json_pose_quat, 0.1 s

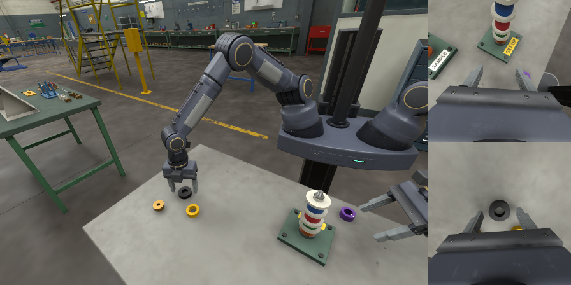R 461 -518 29, 0 0 -100, -26 97 0, 75. L 453 42 98, 12 -66 -75, -98 -18 0, 74. Base. Camera 874 -189 561, -76 -35 -55, -38 92 -6
{"right": {"position": [0.461, -0.518, 0.029], "rotation": [0.000, 0.132, -0.991, -0.001], "gripper": 0.075}, "left": {"position": [0.453, 0.042, 0.098], "rotation": [0.229, 0.716, -0.600, 0.274], "gripper": 0.074}, "base": [0.000, 0.000, 0.000]}

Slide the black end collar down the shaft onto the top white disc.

{"right": {"position": [0.461, -0.518, 0.017], "gripper": 0.043}}
